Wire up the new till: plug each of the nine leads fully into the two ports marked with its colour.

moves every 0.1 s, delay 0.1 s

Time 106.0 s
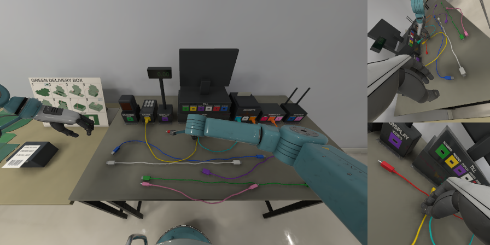C545 R514623346504600499518500598000t513540624i522549625m504551626e577570297 L403591325496599509406500465028t515475624i521431626m504432626e370559247 E500546

Rt501487500i501514500m500513500
R500495500i500510499m500510500
R500488500i499508499
R509480499
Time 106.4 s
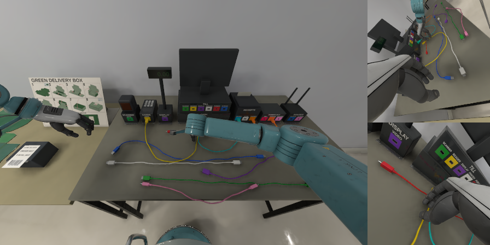C545 R514623346504600499518500598021t514528624i522562626m504565626e577569297 L403591325496599509406500465028t515475624i521431626m504432626e370559247 E500546

R524474496e526485499
R538474493t501501500m501500500e538484493
R546480492e544487487
R544487492e541490484
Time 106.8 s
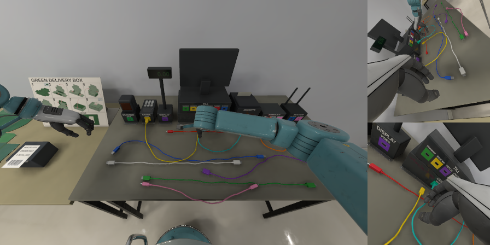C545 R523613344504600500518500598026t515526624i521567625m504567626e587564296 L403591325496599509406500465028t515475624i521431626m504432626e370559247 E500546

R536492493
R523494496
R510498498
hold
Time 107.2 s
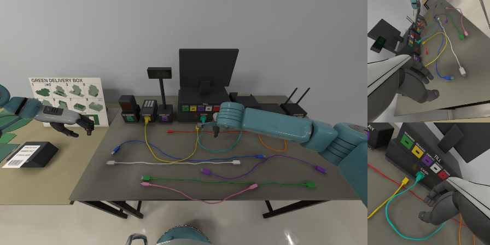C545 R538609341504600500518500598025t515527624i521567625m504567626e601561290 L403591325496599509406500465028t515475624i521431626m504432626e370560247 E500546

hold
hold
hold
R510500499t500499500i500501500m500501500
R520500497500499500500
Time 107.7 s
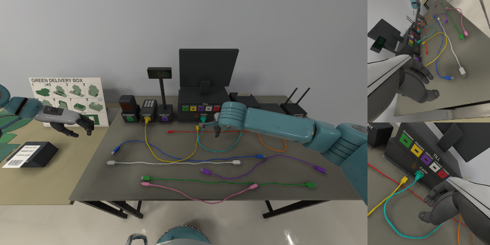C545 R539609341504600499518500598025t515527624i521567625m505567626e601561290 L403591325496599509406500465028t515475624i521431626m504432626e370560247 E500546

R524500496 L500500500500500499500
R522500496
R513500498
hold
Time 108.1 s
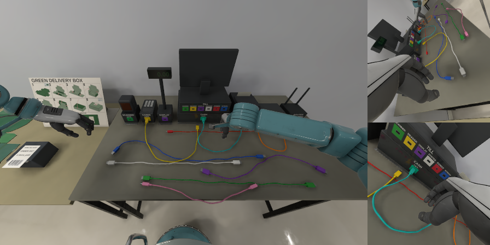C545 R548609340504600499517500599026t515527624i521568625m504568626e608560285 L403591325497600509406500465028t515475624i521431626m504432626e370560247 E500546

hold
hold
R496498499500496500500t500501500i500499500m500499500
R492497498500491500500t501508499i500495499m500497499
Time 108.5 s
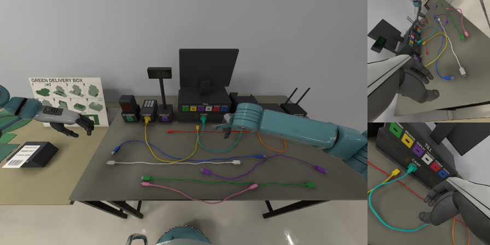C545 R549609340504600499517500599026t515527624i521568625m504568626e609560284 L403591325497600509406501465028t515475624i521431626m504432626e370560247 E500546

R488497497500486500500t500502500i500498500m500498500
R485497497500482500500t501509498i500494499m500496499e502494500 L500500499
R484496497500481500500t499497500i500501500m499500500e502493501
R484495497500481500500t499497501
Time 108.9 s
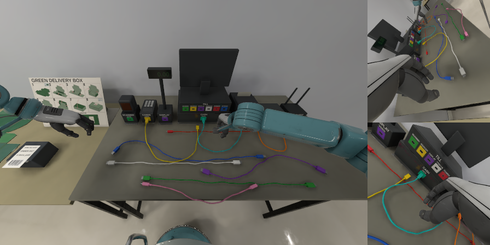C545 R543607339504600500494500600016t516533623i521563625m504564625e610559284 L403591324497600509406500465028t515475624i521431626m504432626e370560247 E500546

R484496496500482500500i500503501
R484496496500482500500t500498501 L500499500
R484496496500481500500
R484496497500481501500 L500500499
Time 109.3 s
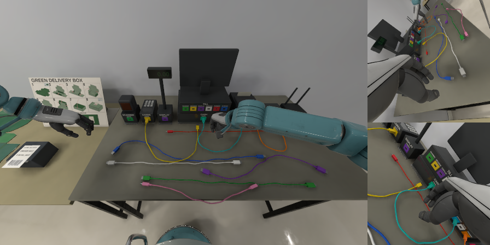C545 R536605337504600501468500595023t515528625i521566626m504566625e610557284 L403591324497600509406501465028t515475624i521431626m504432626e370559247 E500546

R484495497500481501500
R484495497500482500500
R484496497500482500500
R484497496500481500500
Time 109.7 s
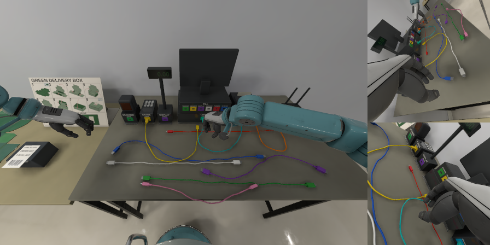C545 R529603336504600503443500582023t515528625i521566626m504566625e609555285 L403591324497600509406501465028t515475624i521431626m504432626e370559247 E500546

R485496497500481500500e495493506 L500500499
R485495497500481500500e494492507
R484495497500482500500 L500500499500500501500
R484496496499482500500
